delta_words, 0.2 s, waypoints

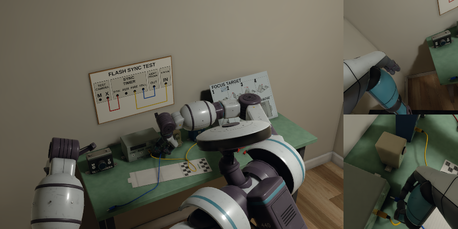R -125 1125 1521, -58 81 4, 76 52 38, 0, tips 26 43 133, 28 68 136, 9 56 78. L -436 836 959, 0 100 0, 72 0 -69, 119, tips 22 14 152, 30 -130 154, 6 -130 154. Base. Camera 1162, -3 50 86, 100 6 0

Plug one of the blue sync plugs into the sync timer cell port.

R left 3 down 1 away 6 tipnear 1 tipright 1 open 1t501508496i501492495m500500499 L right 0 B500500500
